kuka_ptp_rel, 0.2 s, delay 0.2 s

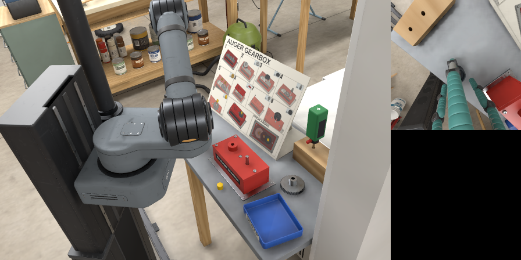R joints -4 -103 55 105 -6 23 -27, 112 362 891, 0 0 -100, 79 61 0, 77. Torso joints 882. Base. Camera 392 -555 1722, -21 74 -64, 98 17 -11

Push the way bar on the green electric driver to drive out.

PTP_REL {A1 2.13, A2 2.96, A3 -5.16, A4 2.50, A5 -0.89, A6 3.13, A7 -5.86}
